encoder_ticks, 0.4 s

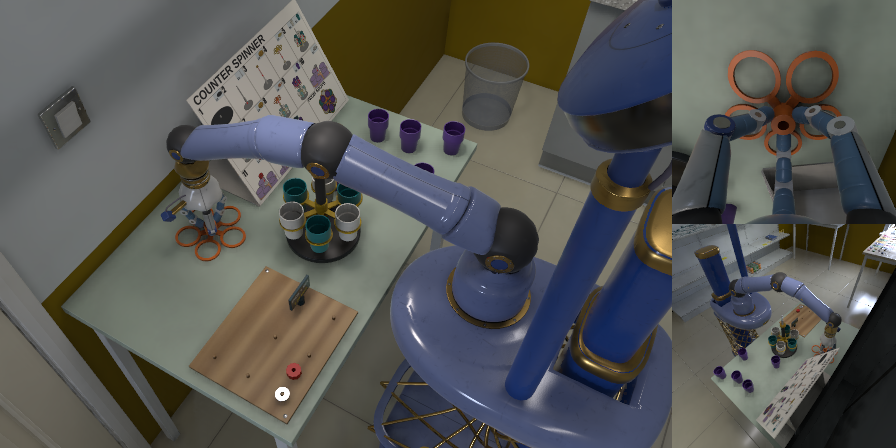R joints -12 63 -9 54 9 64 43, 677 93 31, 1 0 -100, 79 -61 0, 24, tips 0 -21 147, 16 10 148, -18 10 147. Torso joints 529. Base. Camera -34 688 1156, 32 -52 -79, -86 -50 -2
1906,2762,1949,2657,2146,2775,2532,24,0,-21,147,16,10,148,-18,10,147,529,0,0,2048

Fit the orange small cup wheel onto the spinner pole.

1906,2739,1947,2657,2144,2798,2532,6,0,-5,139,-3,-2,136,1,0,136,529,0,0,2048
